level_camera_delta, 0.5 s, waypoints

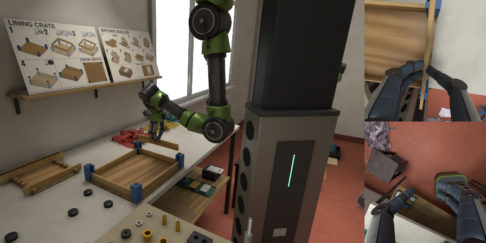R 729 304 1232, -1 100 3, 15 3 -99, 44, tips 0 -31 146, 12 30 146, -12 30 146. L -113 431 1054, -5 100 -8, 52 9 85, 1, tips 0 9 144, 12 -9 146, -12 -9 146. Base. Camera 553, 1 31 95, 100 -2 0

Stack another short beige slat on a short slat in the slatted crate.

R500500500500500500501t500500500i500501500m500501500 L501518500496499504499t500476487i500524487m500522488 B500500500
